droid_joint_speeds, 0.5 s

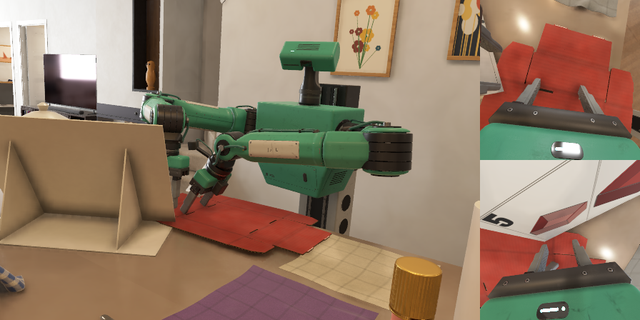R joints 99 13 -93 77 -84 88 -141, 659 8 971, 7 3 -100, 42 -91 0, 50. L joints 98 34 -98 111 94 -53 1, 548 -1 939, 13 -50 -85, -97 -24 -1, 79. Torso joints 549. Base. Camera 1220 814 1286, -70 -68 -20, -70 71 6

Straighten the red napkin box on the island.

[0.00, 0.00, 0.00, 0.00, 0.00, 0.00, 0.00, 0.55, 0.00, 0.00, 0.00, 0.00, 0.00, 0.00, 0.00, 0.29, 0.000, 0.000, 0.000, 0.000]
